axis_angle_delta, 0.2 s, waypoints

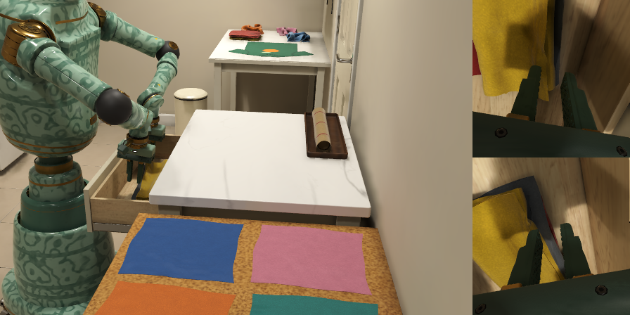R 304 -75 722, -12 1 -99, -99 3 12, 21. L 293 121 720, -11 1 -99, -99 3 11, 23. Base. Camera 791 -1621 1461, -9 92 -38, 99 11 2

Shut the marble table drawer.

right position: -1.0 0.0 0.0; rotation: 0.00 1.00 0.00 4.3; gripper: 2.4
left position: -0.7 0.0 0.1; rotation: 0.07 1.00 0.04 4.3
base: 0.0 0.0 0.0
